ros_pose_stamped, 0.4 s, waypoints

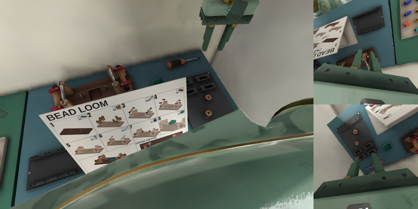R 343 -308 315, -6 0 -100, 38 93 -2, 36. L 382 296 278, -7 -5 -100, 59 80 -8, 22. Base. Head -23 63. Camera 97 -25 597, 42 -18 -89, -39 -92 0
right_pose: {position: {x: 0.3434, y: -0.3078, z: 0.3152}, orientation: {x: -0.193, y: -0.981, z: 0.005, w: 0.032}}
right_gripper: {position: 0.0360}
left_pose: {position: {x: 0.3818, y: 0.2959, z: 0.2784}, orientation: {x: -0.313, y: -0.949, z: 0.033, w: 0.027}}
left_gripper: {position: 0.0217}
base: {forward: 0.0000, left: 0.0000, turn_left: 0.000}
head: {pan: -0.399, tilt: 1.100}

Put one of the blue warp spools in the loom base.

right_pose: {position: {x: 0.3440, y: -0.3080, z: 0.3162}, orientation: {x: -0.193, y: -0.981, z: 0.005, w: 0.032}}
left_pose: {position: {x: 0.3431, y: 0.3122, z: 0.3124}, orientation: {x: -0.354, y: -0.935, z: 0.012, w: 0.032}}
base: {forward: -0.0001, left: 0.0000, turn_left: 0.000}
